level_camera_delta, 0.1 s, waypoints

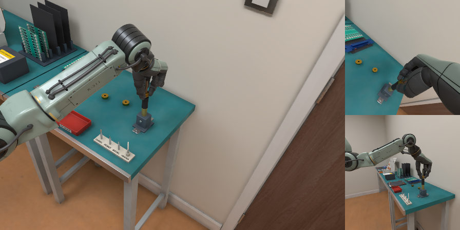R -16 550 671, 0 100 0, 43 0 90, 9, tips 20 42 148, 30 70 149, 9 71 150, -13 51 68. Camera 702, 9 69 72, 99 -13 0

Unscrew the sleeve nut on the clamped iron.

R501500501500433500491t500520493i499492497m499490495r500500500
